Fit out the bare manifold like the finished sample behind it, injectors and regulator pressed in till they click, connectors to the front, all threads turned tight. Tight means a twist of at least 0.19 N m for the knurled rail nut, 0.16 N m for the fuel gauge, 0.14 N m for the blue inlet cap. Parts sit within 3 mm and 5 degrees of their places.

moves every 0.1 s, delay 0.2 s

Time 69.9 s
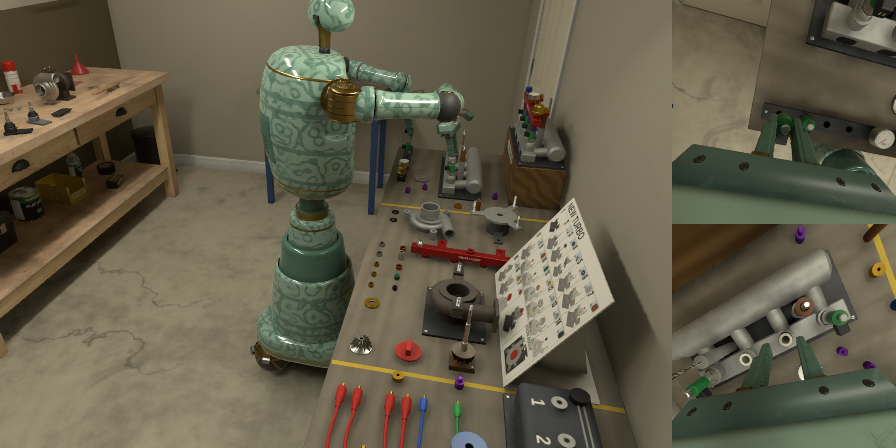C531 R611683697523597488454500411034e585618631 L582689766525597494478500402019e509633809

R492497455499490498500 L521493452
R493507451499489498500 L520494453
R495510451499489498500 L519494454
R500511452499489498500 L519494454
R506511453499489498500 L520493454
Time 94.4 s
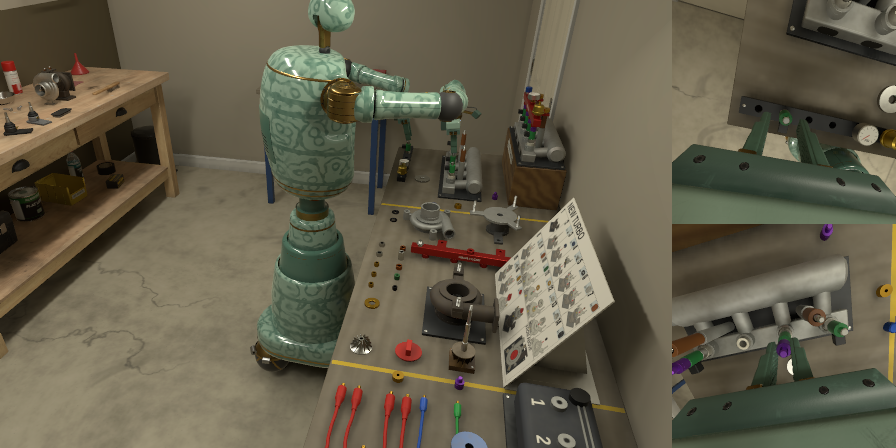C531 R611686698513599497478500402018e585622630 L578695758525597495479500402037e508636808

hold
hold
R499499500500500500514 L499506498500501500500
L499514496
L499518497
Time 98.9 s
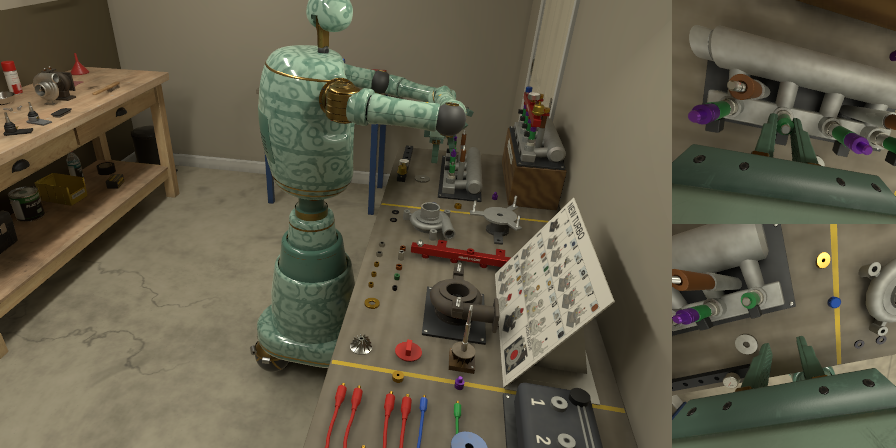C531 R589683672500600500478500402035e582622601 L616695717526596494478500403019e545639766

L500498500
L500497500
hold
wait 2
L500497500500500501514
hold
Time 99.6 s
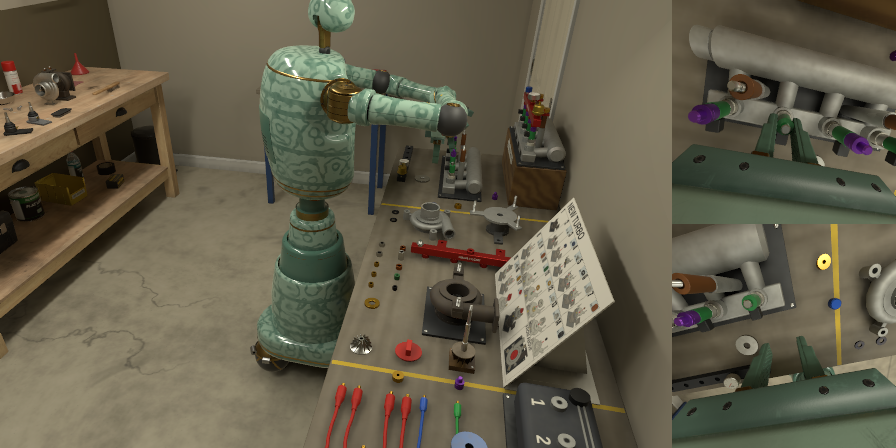C531 R589683672500600500478500402035e582622601 L616695717526596494478500403019e545639767

hold
hold
L499498500
L497490500
L493481501500499501507
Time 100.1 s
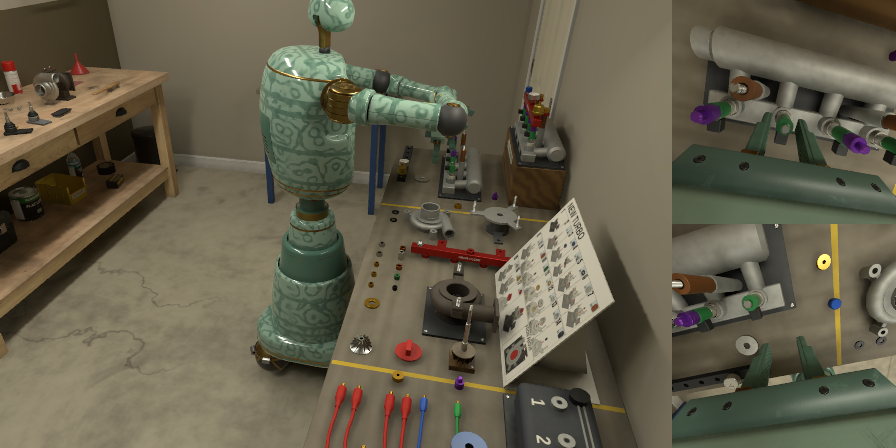C531 R589683672500600500478500402035e582622601 L616694717525597494478500403033e545638766

L480478503501498503500
L468479504501497505500
L462481506501497507500
L463482506501497507500
L471489504501498506500
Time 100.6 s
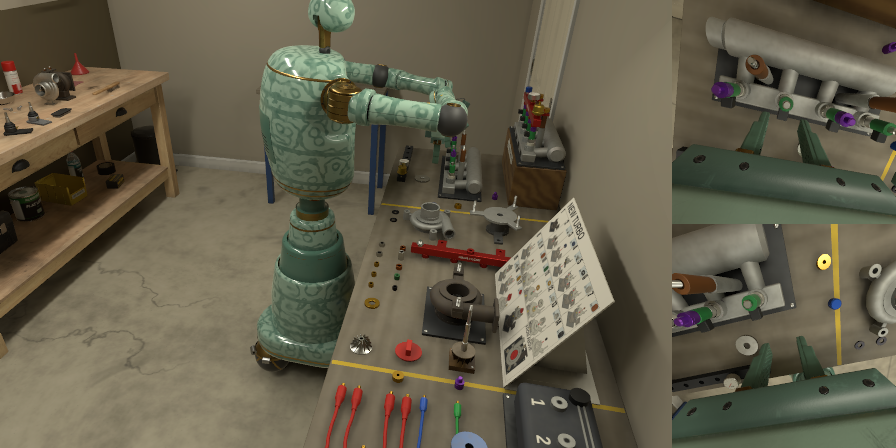C531 R589683672500600500478500402035e582622601 L606684718521598496481500402040e543632774

L480497503501498505500
L489500502
hold
hold
L500500499
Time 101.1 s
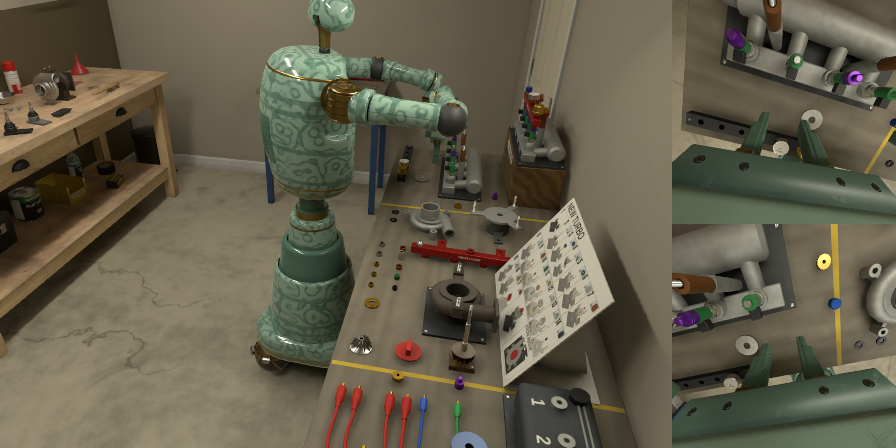C531 R589683672500600500478500402035e582622601 L595681720513599498484500401040e542628779

hold
B499496499
L499500500 B496489497
B493481494
B491474492
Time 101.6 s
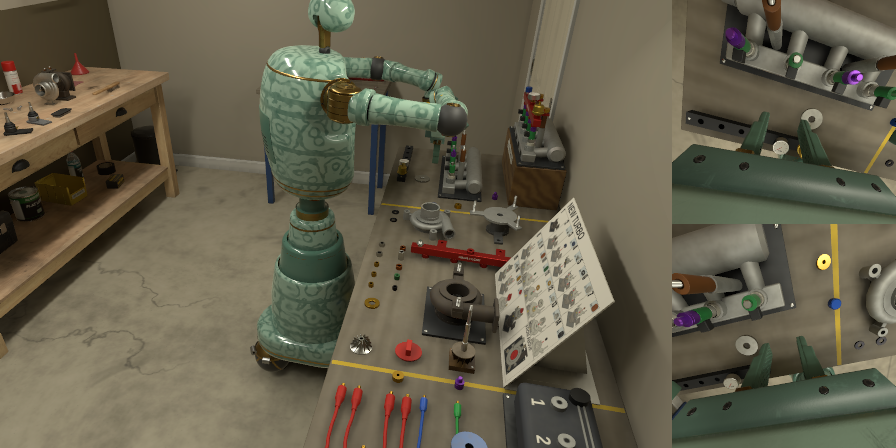C531 R589683672500600500478500402035e581622598 L595681719513599498484500401040e542628776

B489468490
B487463489
B485459487
B484456486
B483454486
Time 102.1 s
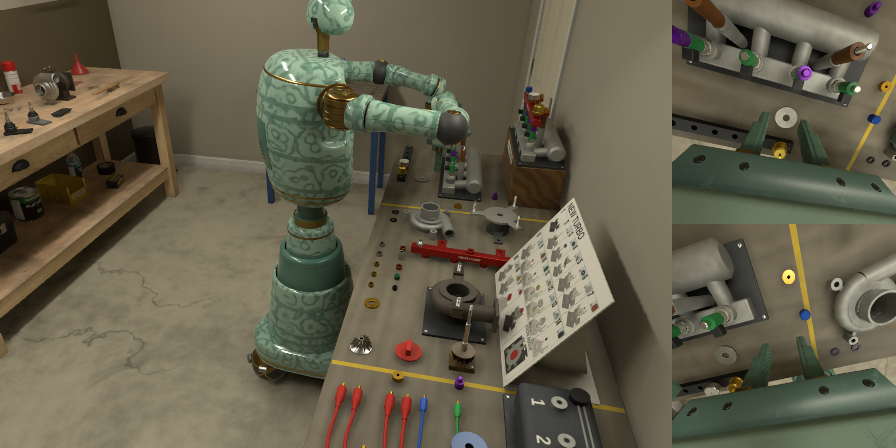C531 R588683650500600500474500403035e577622575 L595681697513599497480500402040e544628754

B483454486
B484456487
B485458487
B487462488
B488467490
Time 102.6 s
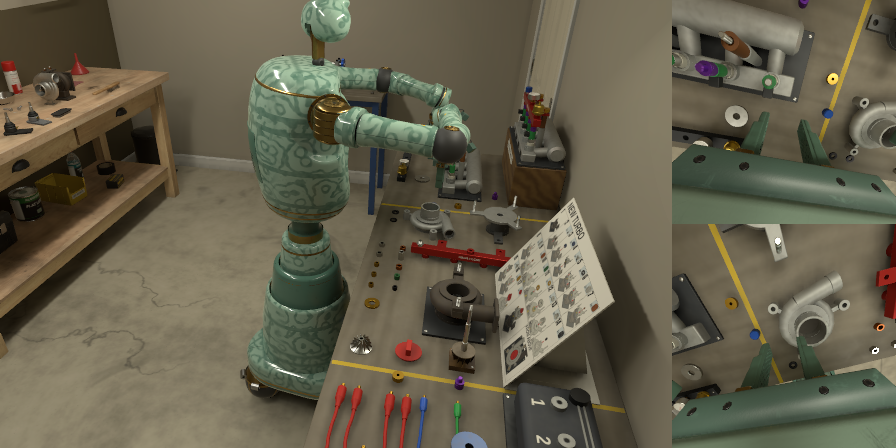C531 R584683618500600500469500405035e569622544 L593681665513599497475500403040e546628725

B490473492
B493480494
B496487496
hold
hold
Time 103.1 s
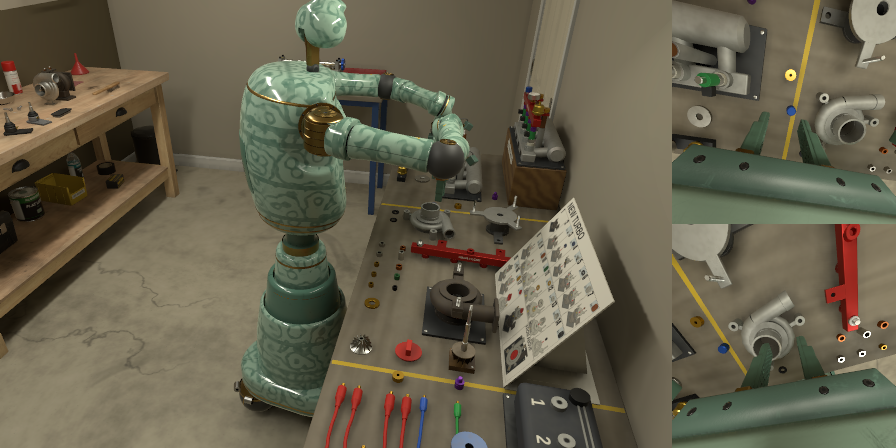C531 R580683598500600500466500406035e564622528 L591681645513599497472500404040e546628709

hold
hold
hold
hold
hold
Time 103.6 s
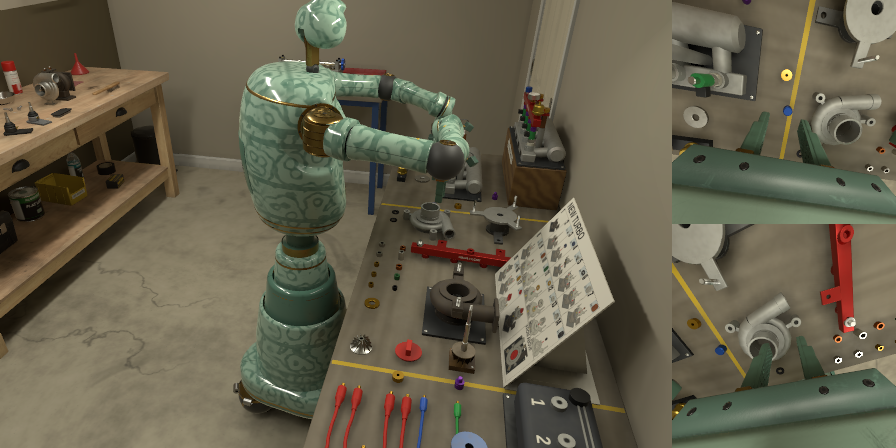C531 R580683598500600500466500406035e564622527 L591681645513599496472500404040e546628709

hold
R499485498
R499472493500502500500
R497475476500508500500
R496485458500515500500
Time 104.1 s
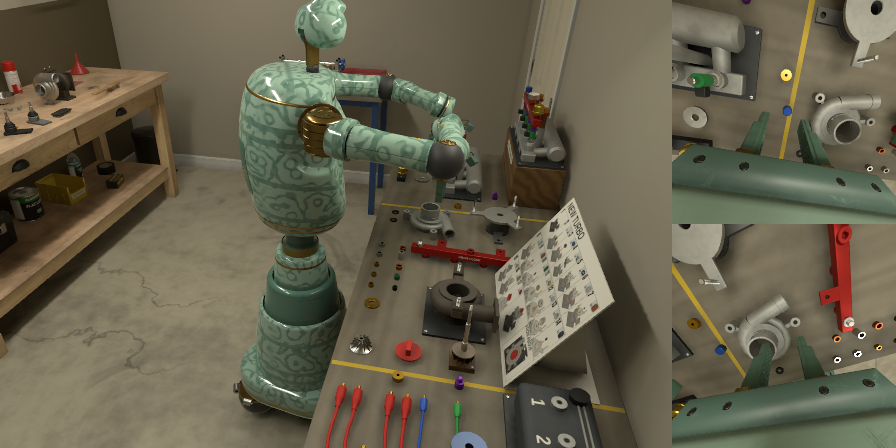C531 R580679597500600500466500406035e563619526 L591681644512599496472500404040e546628709

R495493448500517500500
R495496445500518500500
R495497446499518501500
R495496447499518501500
R495497446499518500500
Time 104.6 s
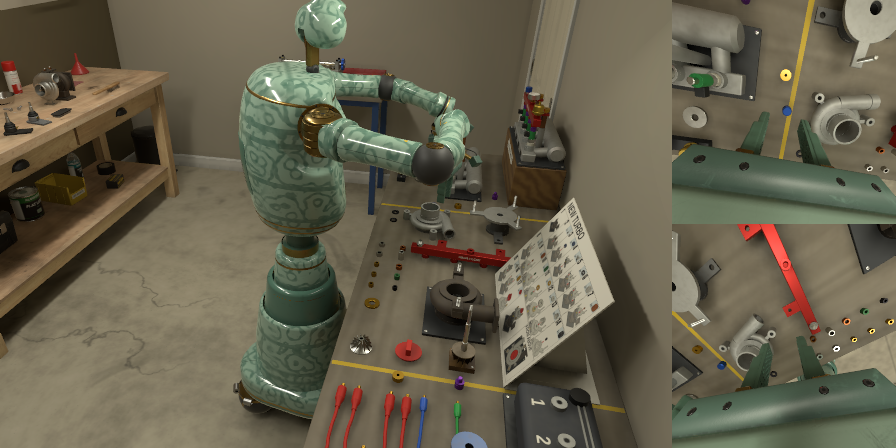C531 R578673573501600501441501419035e548617504 L591681644512599496472500404040e546628709

R495497445500518500500
R494497446500518500500
R495497447499518500500
R495497446499518500500
R495497446499518501500
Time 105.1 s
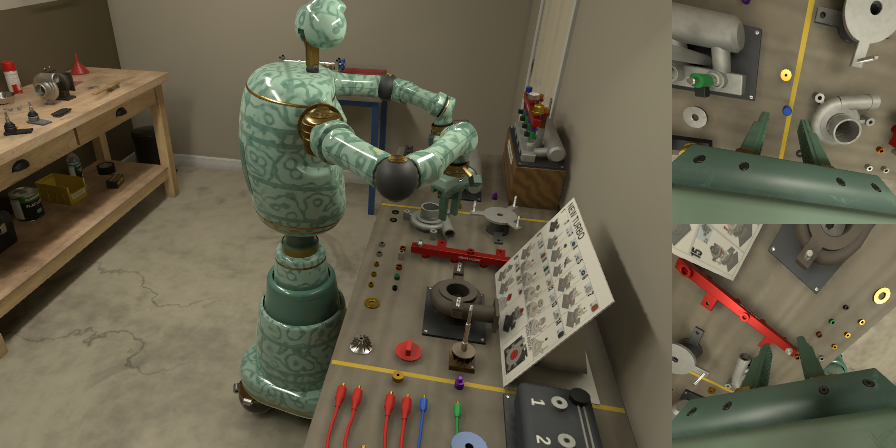C531 R576671543500600501417501444035e525617488 L591681644513599496472500404040e546628709

R496497446499518501500
R496497447499518500500
R495497447499518500500
R495497446499518500500
R496497446499518500500
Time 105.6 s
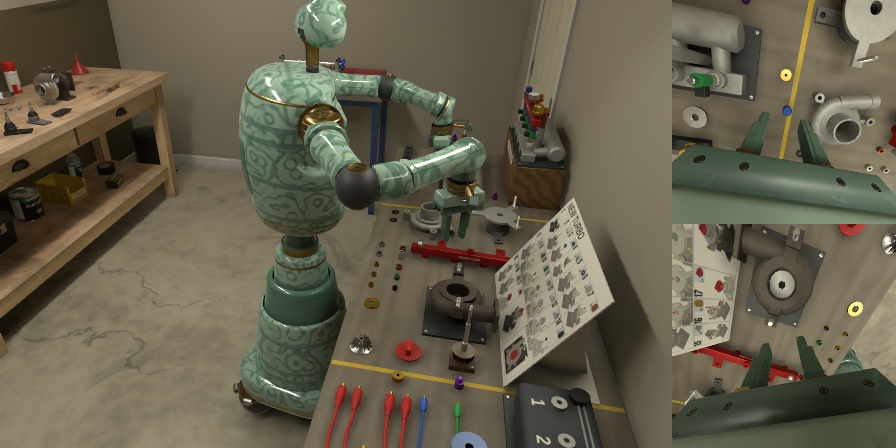C531 R573670514500600500403500475035e506617482 L591681644513599496472500404040e546628709

R496497446499518500500
R495497446499518500500
R495496447499517500500e492502498
R496496447499517500500e497503499
R497497446499518500500
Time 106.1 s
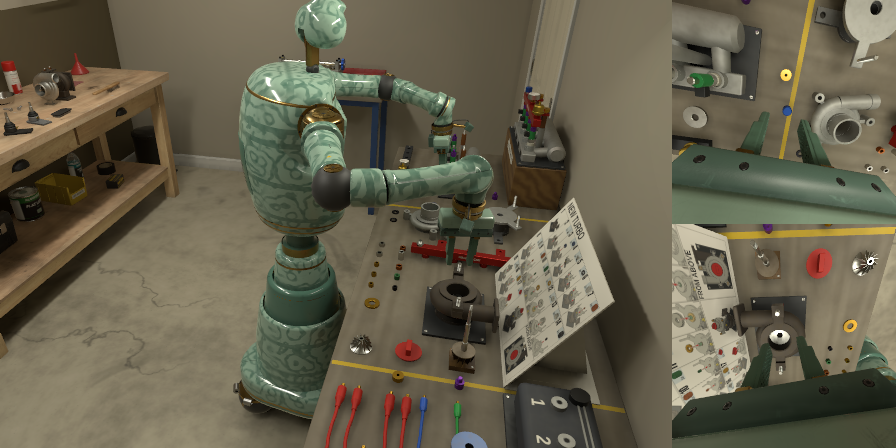C531 R570668484500600500400500509035e498618481 L591681644513599496472500404040e546628709

R496499446499518500500
R496503447499518500500
R497514451499516500500
R498525457499514499500
R498537468499511499500
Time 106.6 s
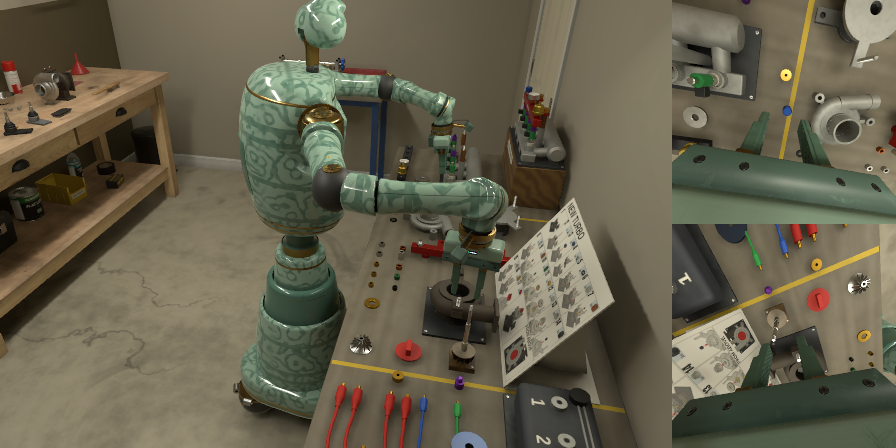C531 R568669455499600501409499541035e502617481 L591681644513599496472500404040e546628709

R499545479499507500500
R500542490
R501533497
R501518500499500499500
hold
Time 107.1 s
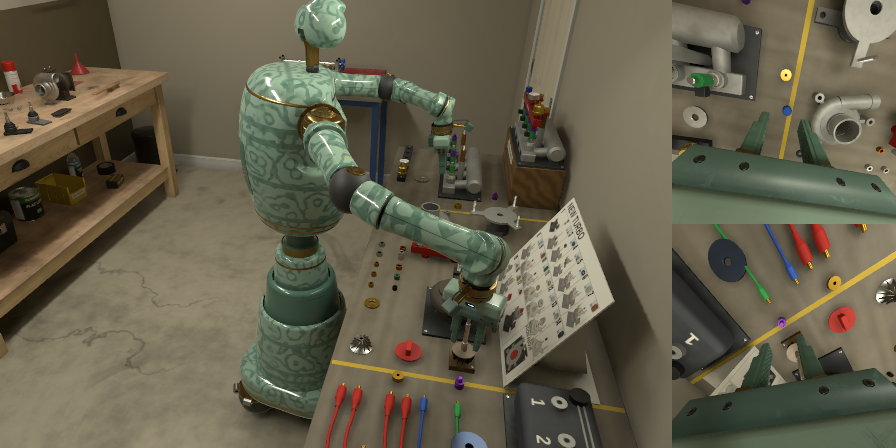C531 R567689442499600501416499554035e509620483 L591681644513599496472500404040e546628709

R499500501
hold
hold
R500510500
R500521500
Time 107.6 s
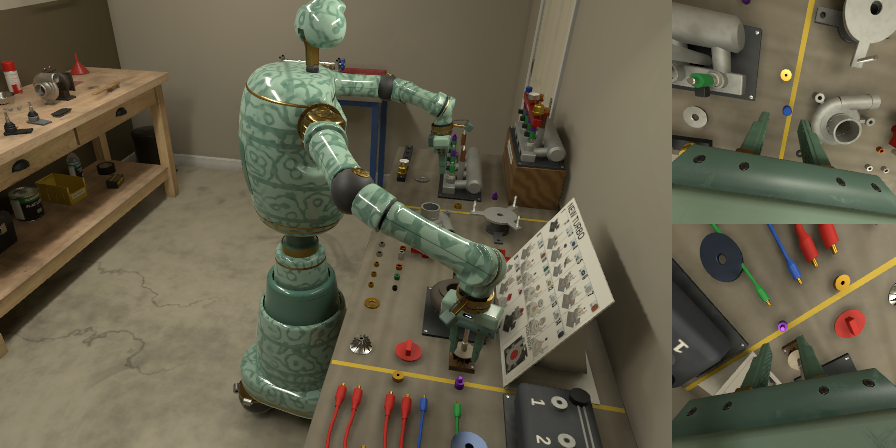C531 R567692443500600500416500554035e509620483 L591681644513599496472500404040e546628709

R500525500
R500526500
R500526500
R500526499
R500524500
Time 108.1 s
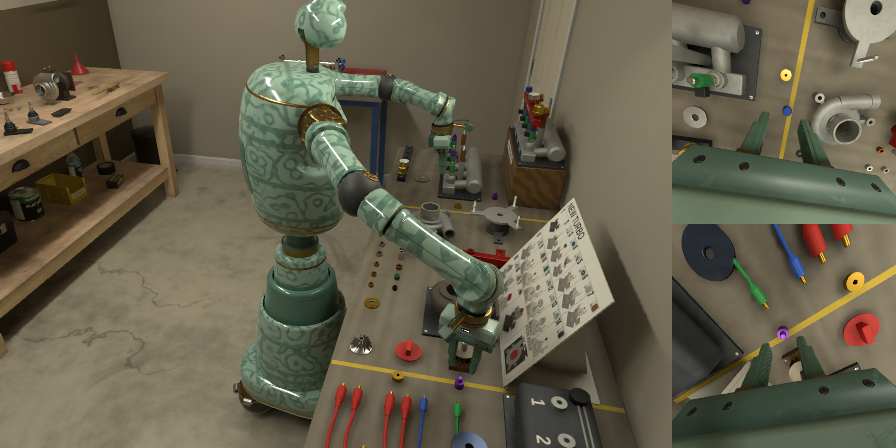C531 R567704442500600500416500554035e515623484 L591681644513599496472500404040e546628709

R499521500
R499512500
R500504500499500500465
hold
R500499500500500500500
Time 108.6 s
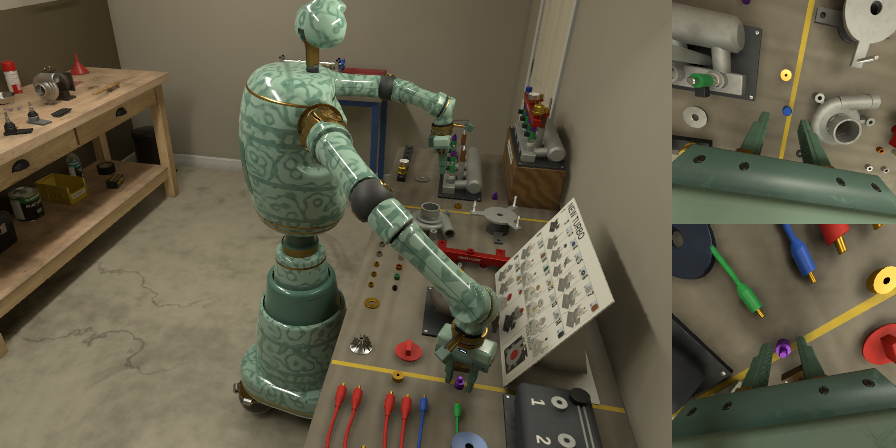C531 R567715442500600500416500554035e519627486 L591681644513599496472500404040e546628709

hold
R500497500 L498499500
R500485498 L491495502
R501471496 L483492504500500501500
R501458493 L470494507501500503500
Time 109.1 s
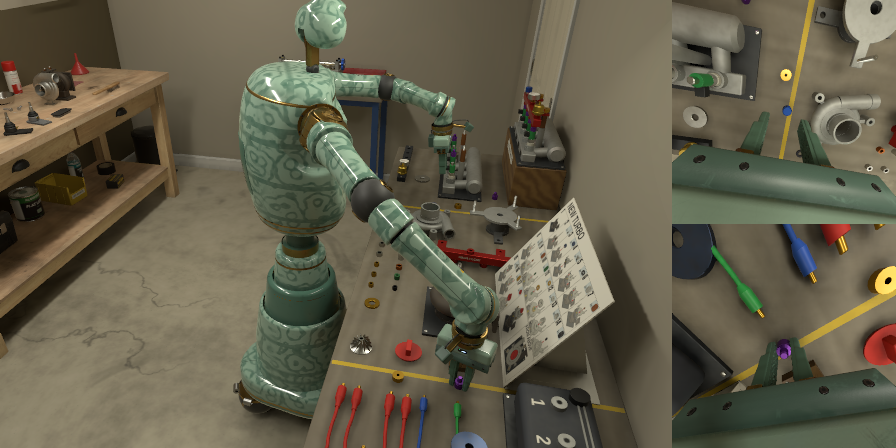C531 R567714442500600500416500554018e518626486 L591681644512599496472500404040e546628710

R501451491 L459497509501500503500
R502446491 L455500510501500503500
R504444495500498500500 L454500510501500504500
R506446507500495501500 L454500510501500505500
R507452521500493501500 L456501509501500504500
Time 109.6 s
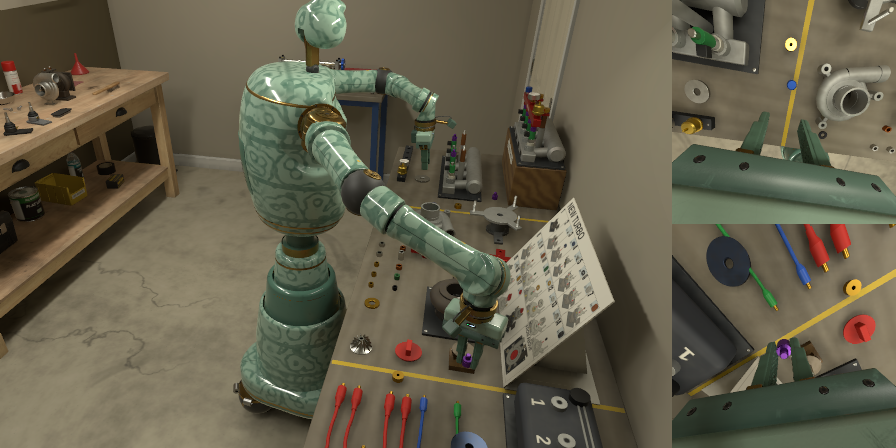C531 R568689438500600500416500554018e513620484 L572679649509600498472500404040e541624720

R508462536500490500500 L465504507501499503500e493502510
R510472548501488500500 L477506505
R511480555501487501500 L489505503500500502500
R511485558501486501500e495503499 Le499501500
R510486558501486500500
